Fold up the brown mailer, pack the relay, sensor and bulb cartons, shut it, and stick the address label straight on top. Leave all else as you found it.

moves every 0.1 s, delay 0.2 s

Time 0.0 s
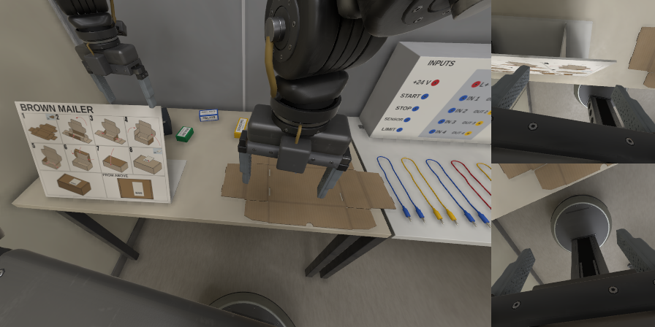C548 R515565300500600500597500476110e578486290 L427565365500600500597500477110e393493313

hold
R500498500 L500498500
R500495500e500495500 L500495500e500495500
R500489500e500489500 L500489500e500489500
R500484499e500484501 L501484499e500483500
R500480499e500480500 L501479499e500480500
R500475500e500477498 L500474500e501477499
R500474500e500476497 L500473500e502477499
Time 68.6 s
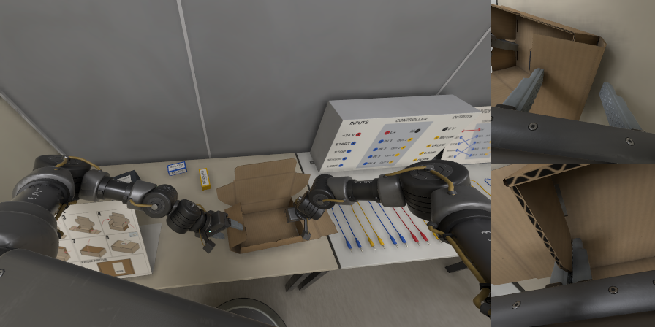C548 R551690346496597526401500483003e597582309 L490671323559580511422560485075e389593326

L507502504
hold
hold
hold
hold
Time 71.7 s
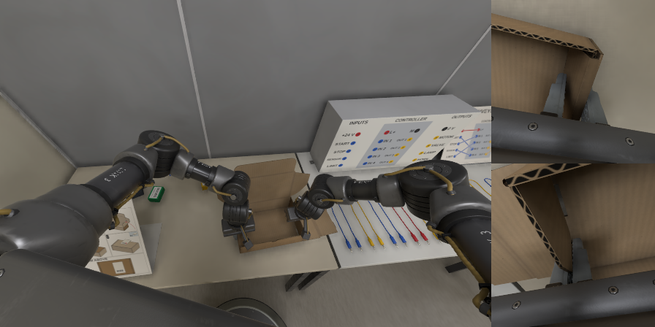C548 R551690347496597526401500483003e596582310 L494686325502600501402503482019e441589344

L496501500
L496500500
L497501501499501502492
L498501501500500501493
L498501501500500501493
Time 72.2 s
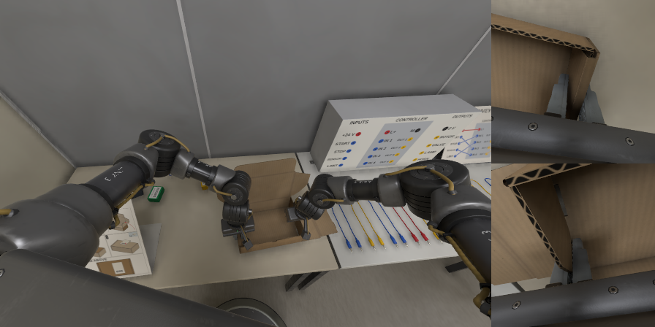C548 R551690346496597526401500483003e597581310 L493685324501600500402501482014e442589343

L499501501500500501493
L500501501499500501495
L501501501500500500495
hold
hold
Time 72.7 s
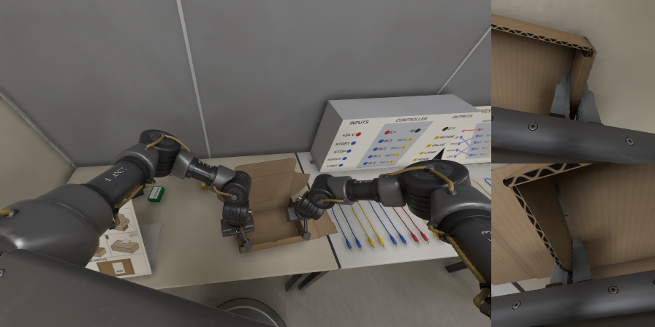C548 R551690346496597526401500483003e597582310 L493685324500600500402500482009e442589343

L501504501
L501508501
L501511501
L501513501
L501515501
L501516501
hold
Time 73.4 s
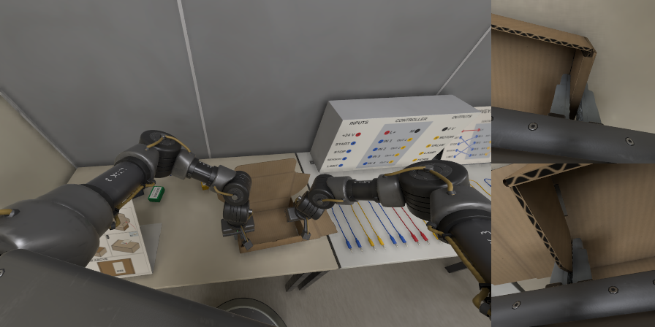C548 R551690347496597526401500483003e597582310 L493686325500600500402500482009e443589344

L501514501499500500500
hold
hold
R501504500 L501511501
R502499500500500500522 L501509501
hold
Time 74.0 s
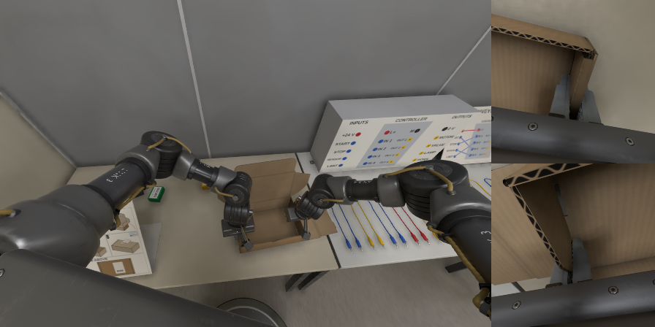C548 R551690347496597526401500483003e597582310 L493687325499600500402499482009e443590344

hold
R500499501
hold
hold
R500499501499499500500
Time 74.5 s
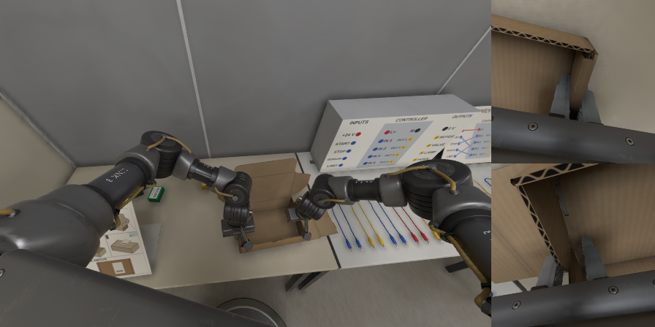C548 R551689346496597526401500483025e597581310 L493686324499600500402499482009e443589343

R501487497497496499500
R501473493496493498500
R502465491495492498500
R503464490494492498500 L500508501
R505465491493491498500 L500505501
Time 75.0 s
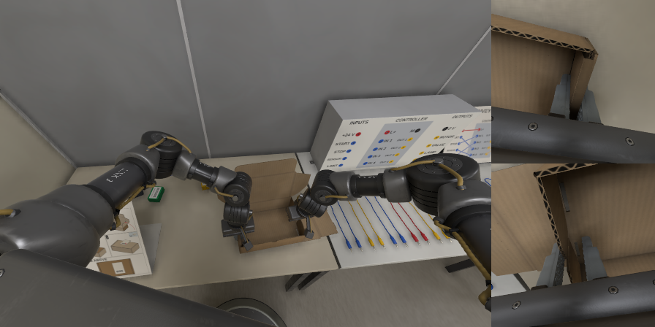C548 R552684344496597523402501478025e599576311 L493686324499600500402499482009e443589343

R508468491493490498500 L498502500
R519479494493490497500 L488502498
R529491496493490497493e512484496 L476502496
R534505500494490497500e513496494 L469502494
R533514503494490498475e512510493 L468501494
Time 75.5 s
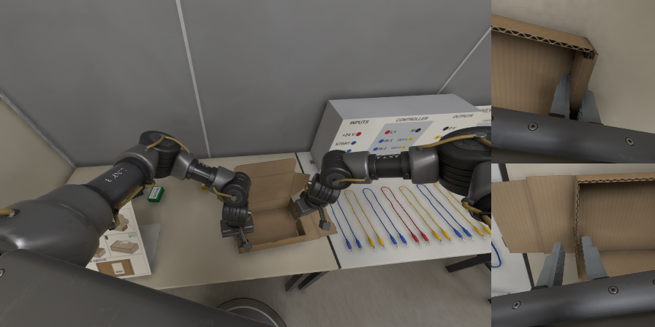C548 R556667339497599512408502462025e603561310 L491686323500600500402500482009e440589342

R529523505494491498500e507519494 L469501494
R526527507495493498500 L470501494
R518532505497495499500e497527497 L475501495
R510535503499497499500e495531496 L481502496
R504531500 L490503498
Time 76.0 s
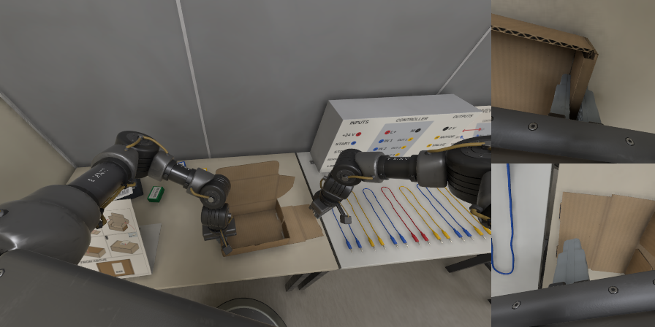C548 R572675340500600501415500447000e607566308 L476686321500600500402500482009e425589342

R501524500 L496505499
R500513500 L499507500
R499505501500500500500 L499508500
hold
hold
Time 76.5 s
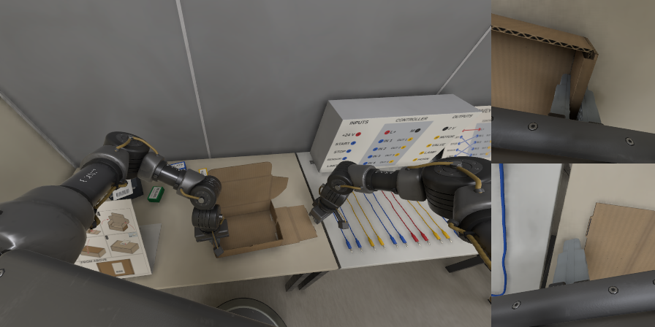C548 R574688341500600500416500445000e604577307 L471687320500600500402500482009e420589341

hold
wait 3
R499500502
hold
hold
R500501501
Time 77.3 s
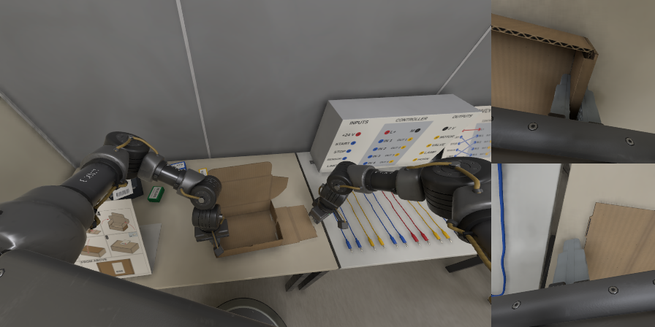C548 R574688342500600500416500445000e604577308 L471686320500600500402500482009e421589342

hold
R500504500
R501510500
R501512500
R500508501
R497504501
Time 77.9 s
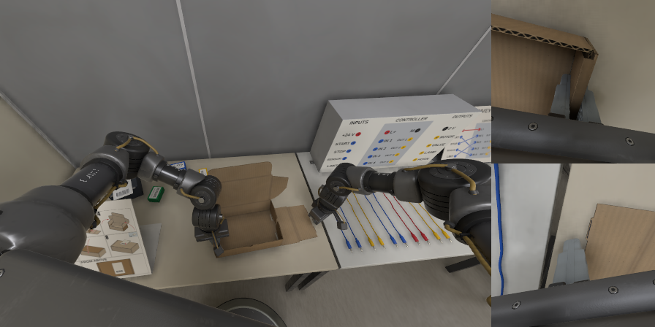C548 R575691341500600500416500445000e603579308 L471686320500600500402500482009e421589342

R494502500
R492503499
R492503500
R493501500
R493497500
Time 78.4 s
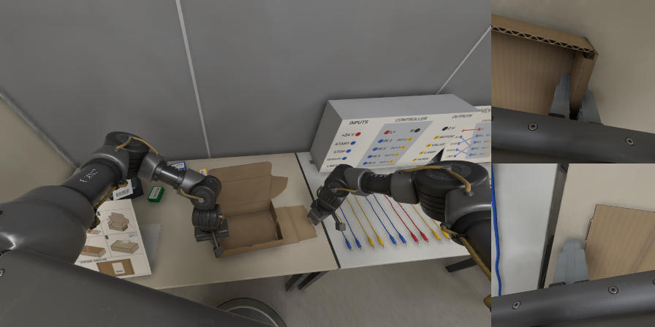C548 R574692341501600500416501445000e602580308 L471687320500600500402500482009e420589342

R496492500503502501500
R496487499508505503500
R493480498513512505500
R490473497517520507500
R484467496515523508500
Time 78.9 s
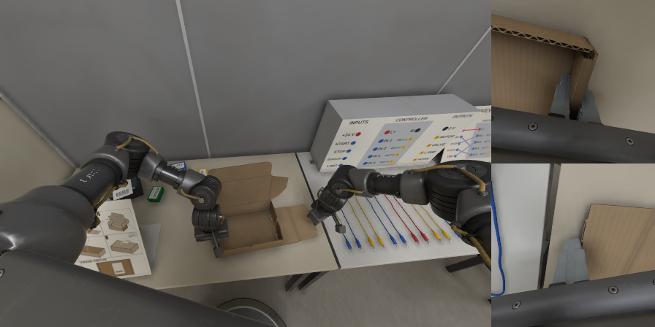C548 R572688341499600508414503450000e606578306 L471686320500600500402500482009e421589342

R477462495509522508500
R469460495504516506500 L499508500
R462461494501509503500
R479475495494502507500
R515496498484496517500e530493480
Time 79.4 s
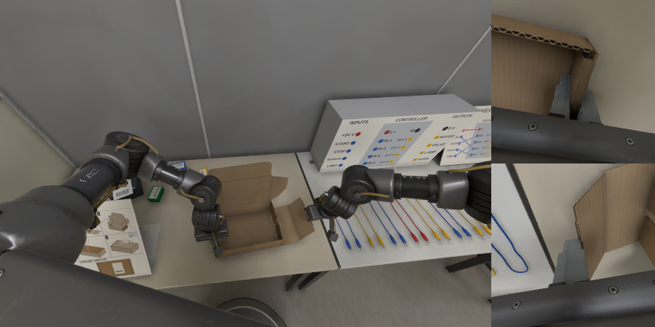C548 R562669338496596527402500482000e617573301 L471686320500600500402500482009e420589342

R539518502480493525500e540508468
R539535505483495527500e522524476
R530547505484497526500e497533492
R517547504487498521500
R506541503491499517500
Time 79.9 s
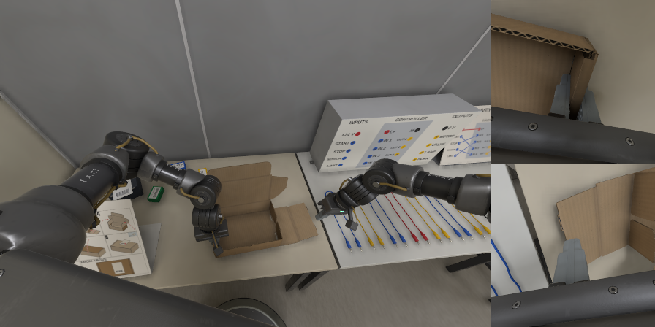C548 R571675338462593501409463481000e624573295 L470686320499600500402499482009e419589342

R501528501495500511500
R501512501
hold
hold
R499501501
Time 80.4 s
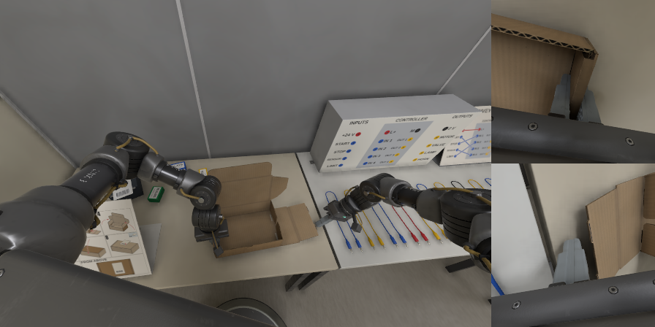C548 R575690338443582490420443485000e615588297 L471687320500600500402500482009e420589342

hold
hold
hold
R499501501
hold
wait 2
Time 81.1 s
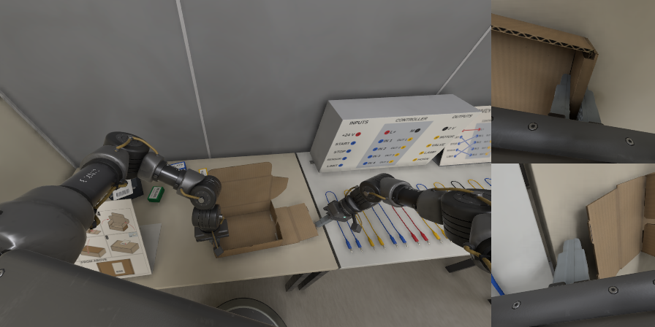C548 R575690339444582490419443485000e615589297 L471687320500600500402500482009e420589342

R491499499
R482495497500500501500
R479478497
R480462497
R476456498
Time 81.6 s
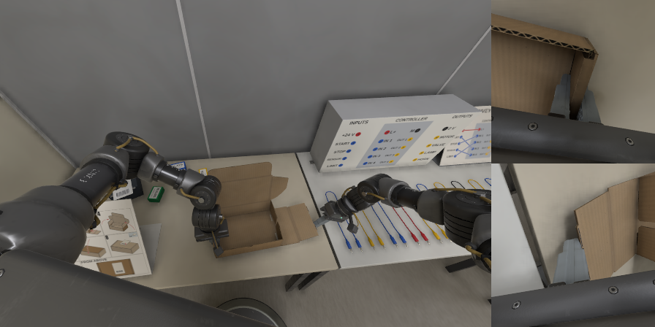C548 R570688337443582490420442485000e615588297 L471687320500600500402500482009e420589342

R472462496499500500516
R469472496
R466481495499499500534
R463490494500500499500
R462495494500500497529
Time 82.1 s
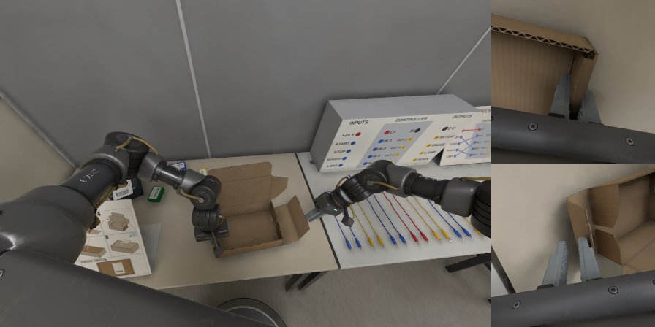C548 R557669335444582490419443486022e622578296 L471687320500600500402500482009e420589342

R464502494500500500500
R467507495499499504527
R472512496498500506500
R475514496499500504500
R475513497501500495500e481505510
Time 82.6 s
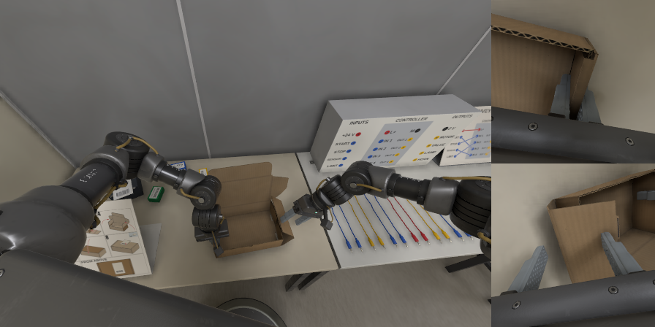C548 R539669332442581489420441486077e617581299 L471687320500600500402500482009e421589342

R474511496503499484490e469495521
R477512496505499470500e448487532
R486515498507500460483e427482537
R495517500507500462500
R502518502506500471491
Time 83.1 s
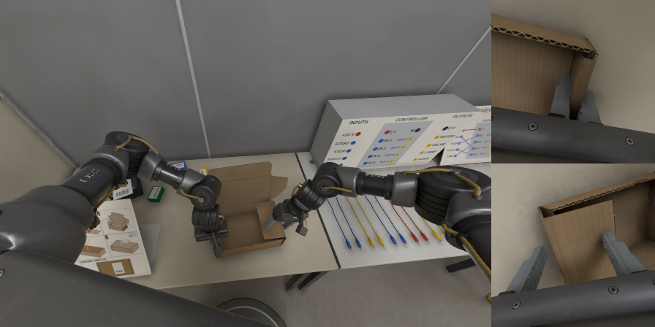C548 R527675330465594493408465483068e602582307 L471686320500600500402500482009e420589342

R507518503503500483500
R508517503501500493489
R508513502
R507507502500500500488
R507504502
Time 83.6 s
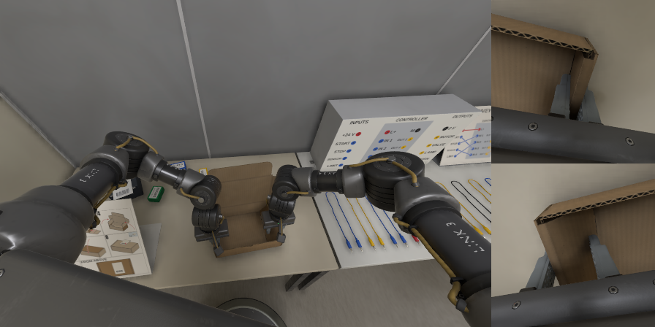C548 R528683330499600500402499482042e577581315 L471686320500600500402500482009e421589342

R507503503500500500487
R506502502
R506501503500500499490
R507502502500500498490
R506502502500500498490
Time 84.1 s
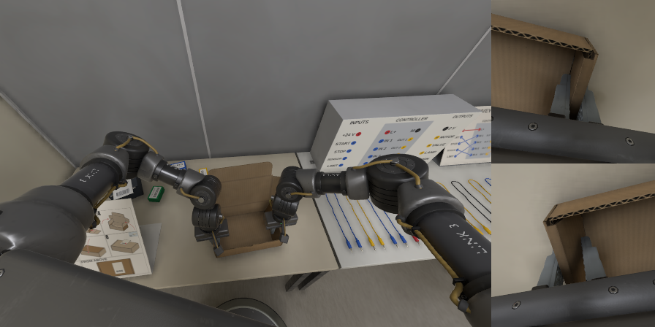C548 R530684330498600500402498482022e580582314 L471686320500600500402500482009e421589342

R505502502500500498490
R505503502500500497491
R504503502500500497491
R504503502500500497491
R503503502501500498492
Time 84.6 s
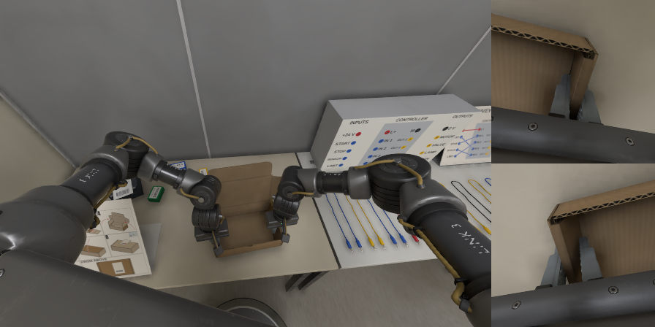C548 R531684331498600499402498482017e581582314 L471686320500600500402500482009e421589342

R503503502501500498492
R502503502500500498493
R502503501500500497494
R501503501500500498494
R500503501500500499495
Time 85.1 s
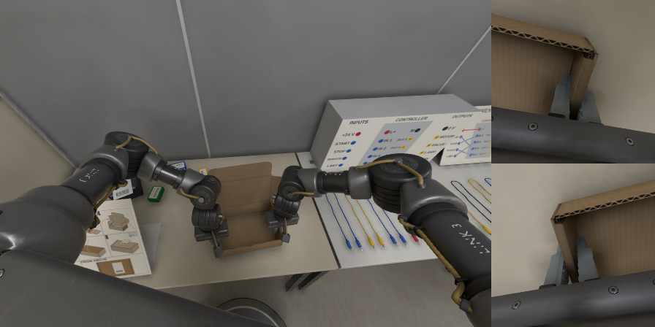C548 R531684331498600500402498482010e581582314 L471686320500600500402500482009e420589342

R500501501500500499495
R500499501500500499495
R500498501
hold
R500502501
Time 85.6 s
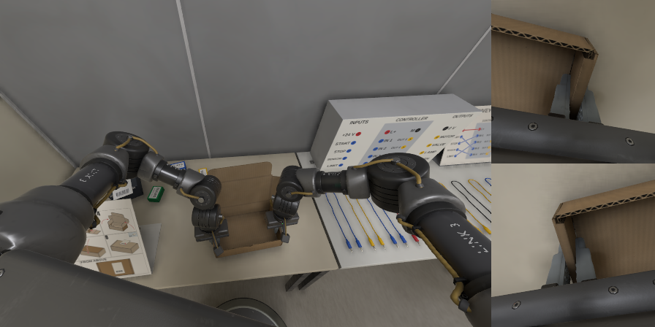C548 R531684330500600500402500482009e580581314 L471686320500600500402500482009e420589342

R500506501
R500509501
R500511501
R500514501
R500516501
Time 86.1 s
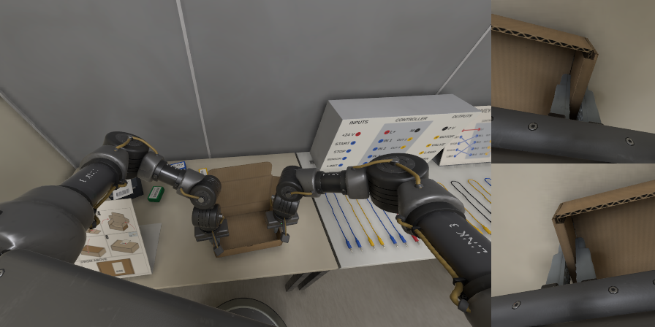C548 R532684331500600500402500482009e579582315 L471686321500600500402500482009e420589342

hold
R500515501
hold
hold
L499508500
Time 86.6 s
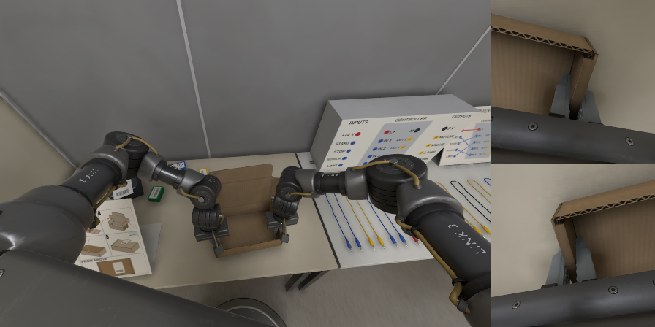C548 R532685332500600501402500482009e579582315 L471686321500600500402500482009e420589342

R500513501
R500508501 L499505500
R501502500 L500502500
R506500499499502500500 L504501503499502500500
R512500496499505500500 L510501506499505500500
R519500493499508500500 L516501509500508500500
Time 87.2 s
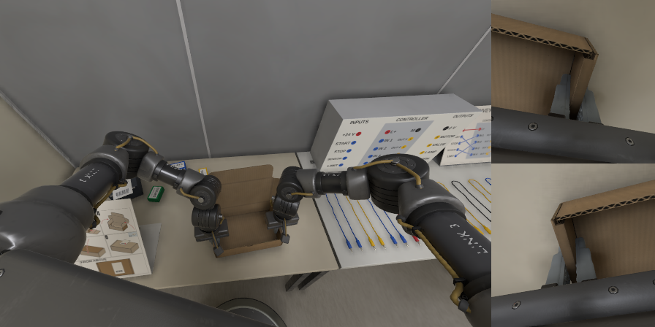C548 R532684330500600501402500482009e580582314 L471686320500600500402500482009e421589341

R522501492499509500500 L519502510500509500500
R522501493499509500500 L520502511500509501500e521496504
R521501493499509500500 L519502512500508500500e521494504
R517500493499507500500 L516501510500507500500e518496503
R513500495499506500513 L512501507500505500513
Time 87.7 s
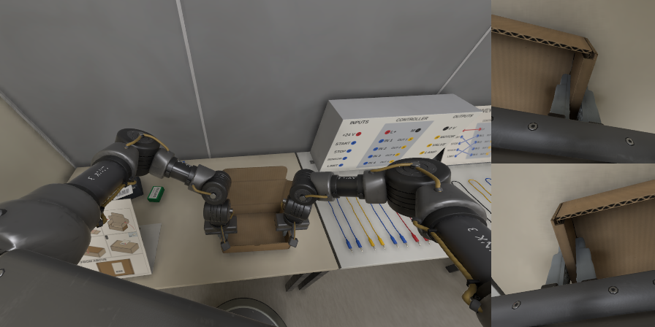C548 R541685327500600501400500496009e589582311 L480686325500600500400500496009e428588343

R508500497 L507501504500503500500
L503501502
hold
R499499500 L500499500
R499490500 L501489500
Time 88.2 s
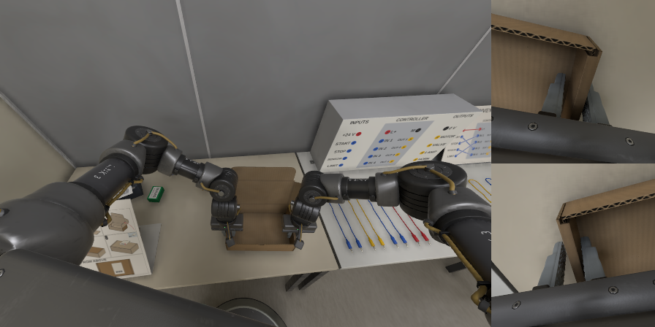C548 R546685325500600500400500503022e595582309 L484686327500600499400500503022e433586344

R499478500 L501476500
R499471500 L502468500
R499471500e503477505 L502468499
R499476499 L502473500
R499481500 L501479500
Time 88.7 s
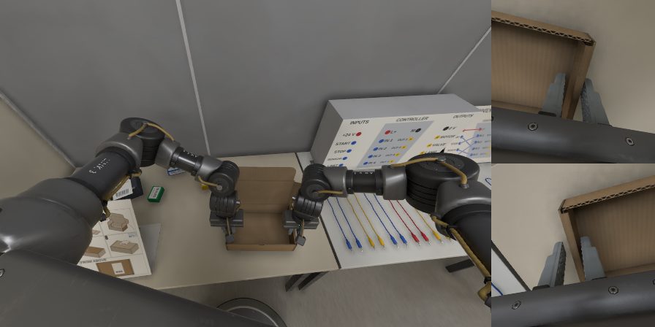C548 R545676325499600500400499503022e596578310 L484677327500600500400500503022e433581345

R500489500 L500489500
R500496500 L500496500
hold
R500501500500500500478 L500500499500500500478
R500500500
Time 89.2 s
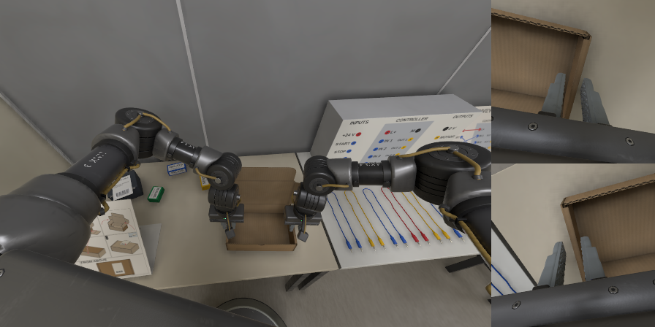C548 R545669325500600500400500503022e597571312 L485669327500600500400500503022e433575347

L500500500
hold
L500501500
R500504500 L500504500
R500508500 L500507500
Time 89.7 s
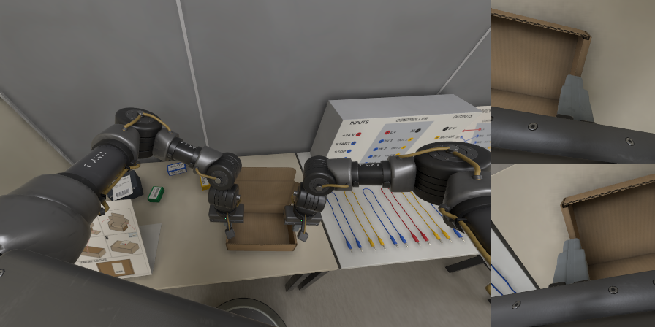C548 R545669325500600500400500503000e597571312 L485669327500600500400500503000e433575347

R500509500 L500509500
R500508500 L500509500
R500509499 L500509500
R500510499 L500510500
R500512499 L499512500
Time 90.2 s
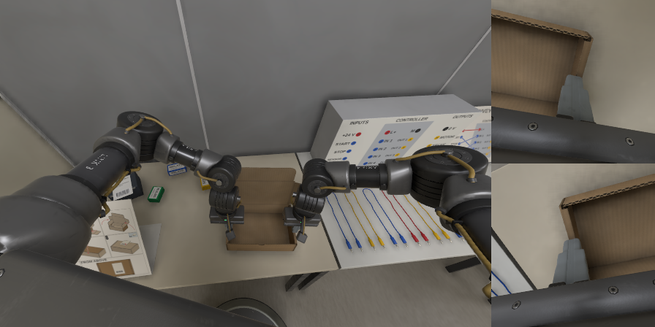C548 R545672326499600500400499503000e596574312 L485672328500600500400500502000e433577347

R500514499 L499513500
L499513500
R501514499 L499513500
hold
hold
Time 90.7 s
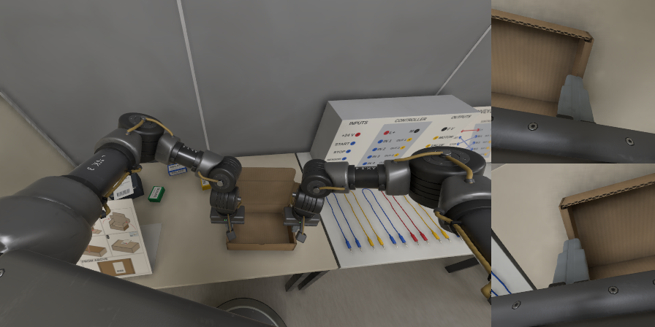C548 R545673327500600501400500503000e596574313 L485673329500600501400500503000e434578348

R499505501 L497504500
R501495502498502501500 L493494498499503500510
R515478502495510505500 L476482495499514500508
R534462501491519509500 L458472493500526500516
R550459499487527513500 L445475501501534500500
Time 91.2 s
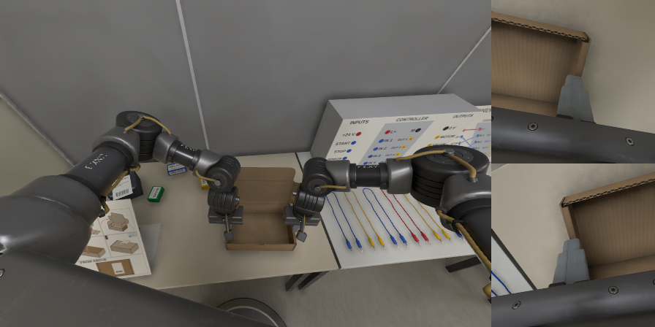C548 R545671326498600499400498505000e596573311 L483671326500600500400500506005e432577346

R558466498485532515500 L441487515503536500518e434478489
R559471502483535517500 L448498537505529499500
R552473506482537518500 L457504553506521498508
R534479513481539519500 L461506563507517498500
R512486521481540519500 L462506562507516498508
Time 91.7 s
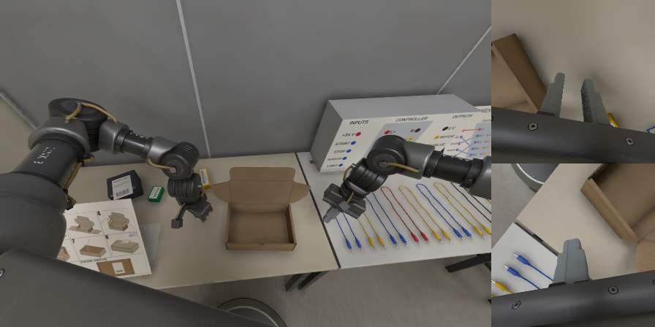C548 R571652327468593483420483557000e626565296 L457663336502600505417499556030e405567343

R492496536481541520500 L462505562508515498500
R480503547482540519500 L461505562508515498509e478495487
R479508546484533516500 L462506563508515498500
R483507538488526513500 L463506564508515497508
R490504522494515507500 L463505562508515497500
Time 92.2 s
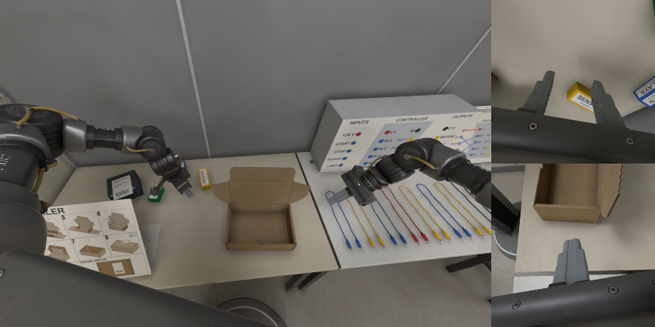C548 R573648343430571493483493598000e631574289 L437666368508598516436493577049e386564334

R496502507 L464504560508515498513
L464504561508516498500
R499501499500500500500 L465505560508515498500
L471505551507512498500
L479504539505510499500
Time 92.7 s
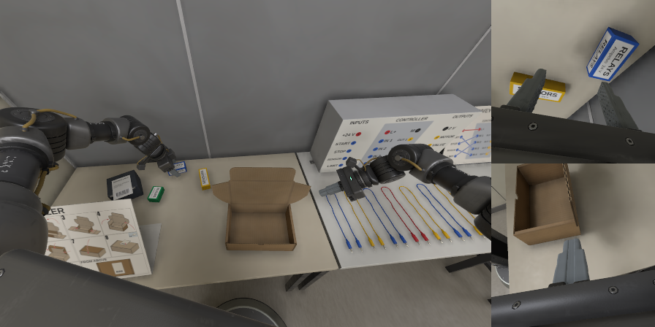C548 R569650351423564501501500600000e626581291 L417669400518595525459485590070e386566334

R500500500 L490502521503506499500
L498500507
L501500500
R500500499
hold
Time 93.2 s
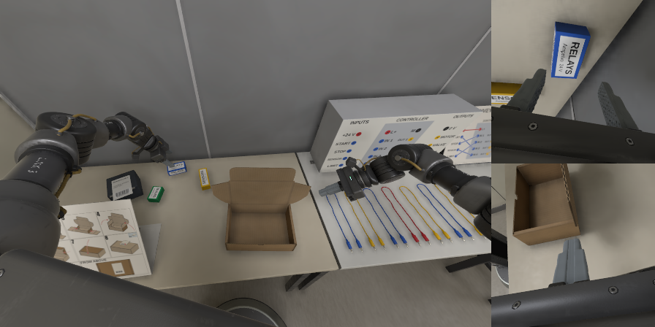C548 R569650351423564501501500600000e626581291 L409670413523593528469480593070e396572338

hold
hold
R501499499 L501500499
hold
L500499499
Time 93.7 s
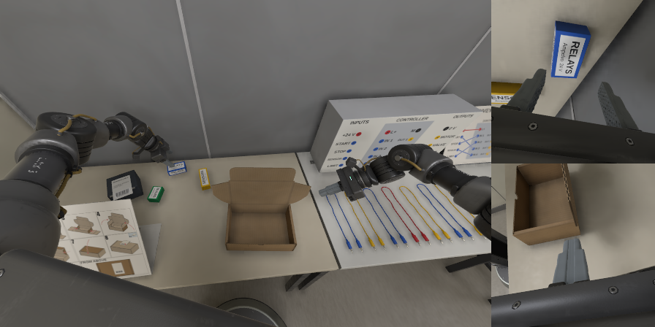C548 R569650351423564501501500600000e626581291 L410670413523593528469480593070e396572338

hold
L500500500
hold
L500510499
L501526499
L502539501501499500500
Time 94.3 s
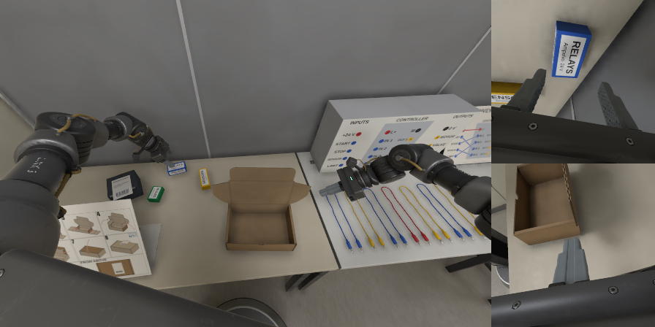C548 R569650351423564501501500600000e626580291 L410670413523593528469480593070e396572338

L504543505
L505533506
L504517504
L501504501
hold
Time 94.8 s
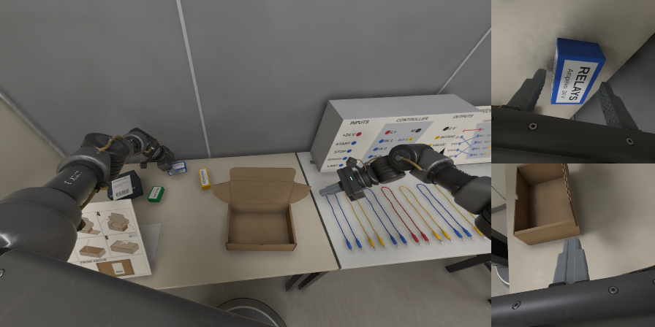C548 R570650351423564501501500600000e626580291 L411687414523593528468480593070e411590338

L499500500500500501481
hold
hold
hold
hold
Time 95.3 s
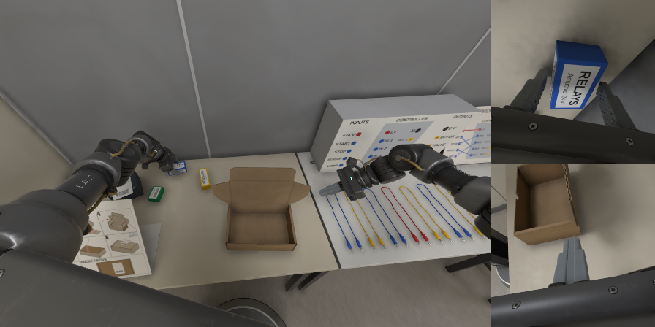C548 R570650351423564501501500600000e626581291 L412688415522593529468479592059e414592338

L501500500
L501500500500500500490
L500499500500500500490
L499495500500500500490
L499487500
